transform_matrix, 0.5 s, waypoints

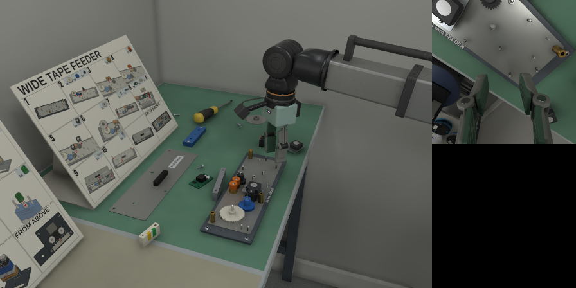R 734 -146 67, 0 0 -100, 66 -75 0, 39. Base. Camera 578 673 561, 30 -81 -50, -94 -35 0
matrix: 0.748 0.664 0.003 0.734 0.664 -0.748 0.003 -0.146 0.004 0.000 -1.000 0.067; gripper: 0.039
base: 0.000 0.000 0.000

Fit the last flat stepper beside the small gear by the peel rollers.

matrix: 0.997 0.076 0.001 0.717 0.076 -0.997 0.004 -0.225 0.001 -0.004 -1.000 0.067
